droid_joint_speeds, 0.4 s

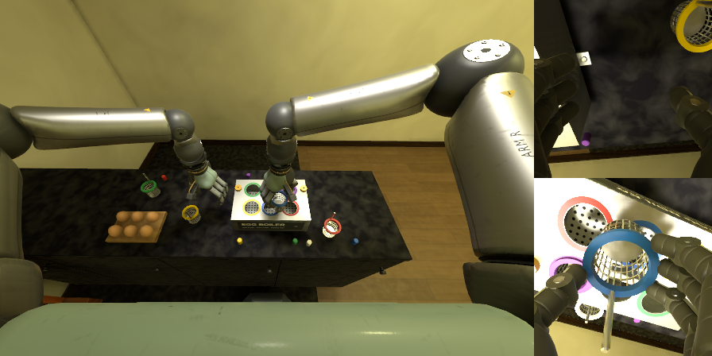R joints 106 15 -112 107 -70 10 65, 466 -37 1086, 0 -2 -100, -44 90 -2, 60, tips 0 -41 145, 23 31 147, 0 37 147, -23 27 147. L joints 100 41 -115 106 -70 3 51, 504 218 1038, -1 -1 -100, 23 97 -1, 80, tips 0 50 145, 23 -47 147, 0 -48 147, -23 -47 147. Torso joints 888. Base. Head 0 52. Camera 133 2 1612, 62 0 -79, 0 -100 0

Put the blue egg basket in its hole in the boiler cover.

[-0.03, -0.18, 0.04, -0.19, -0.02, 0.07, 0.07, 0.64, 0.000, 0.000, 0.000, 0.000, 0.000, 0.000, 0.000, 0.000, 0.000, 0.000, 0.000, 0.000, -0.04, 0.40, 0.04, 0.06, -0.07, -0.08, 1.44, 0.37, 0.000, 0.000, 0.000, 0.000, 0.000, 0.000, 0.000, 0.000, 0.000, 0.000, 0.000, 0.000, -0.002, 0.000, 0.000, 0.000, 0.00, 0.00]
